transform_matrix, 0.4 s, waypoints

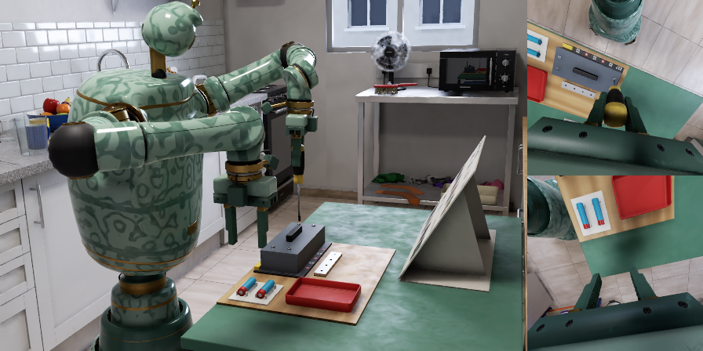R 417 -338 177, 0 1 -100, 99 -11 0, 50. L 411 102 233, -5 -1 -100, -6 100 0, 29. Base. Camera 768 -1375 568, -28 93 -24, 96 28 -3
right matrix: 0.107 0.994 0.003 0.417 0.994 -0.107 0.007 -0.338 0.007 0.002 -1.000 0.177; gripper: 0.050
left matrix: -0.997 -0.063 -0.049 0.411 -0.063 0.998 -0.008 0.102 0.049 -0.005 -0.999 0.233; gripper: 0.029
base: 0.000 0.000 0.000

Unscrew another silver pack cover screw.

right matrix: 0.107 0.994 0.003 0.417 0.994 -0.107 0.007 -0.338 0.007 0.003 -1.000 0.177
left matrix: -0.903 0.427 -0.044 0.411 0.427 0.904 0.011 0.103 0.045 -0.009 -0.999 0.234; gripper: 0.019
